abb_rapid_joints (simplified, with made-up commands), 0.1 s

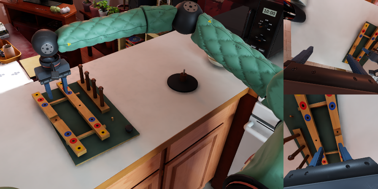R joints 111 1 -103 72 -67 85 -106, 810 242 1049, 2 -2 -100, 10 99 -1, 49. L joints 132 52 -117 76 112 -103 20, 826 525 1243, 0 0 -100, 0 -100 0, 110. Torso joints 557. Camera 44 547 1655, 56 -55 -62, -69 -73 2
T_ROB_R: MoveAbsJ [111.3,0.6,-103.1,72.4,-67.3,84.9,-105.8], v10, fine, tool0;
T_ROB_R: g_MoveTo 49.0;
T_ROB_L: MoveAbsJ [132.2,52.2,-117.2,75.7,111.6,-103.0,19.9], v10, fine, tool0;
T_ROB_L: g_MoveTo 110.0;
Set_torso [556.5];

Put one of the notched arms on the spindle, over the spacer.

T_ROB_R: MoveAbsJ [108.5,-2.5,-103.3,68.3,-68.2,84.0,-107.9], v300, fine, tool0;
T_ROB_L: MoveAbsJ [132.2,52.2,-117.2,75.7,111.7,-103.0,20.0], v10, fine, tool0;
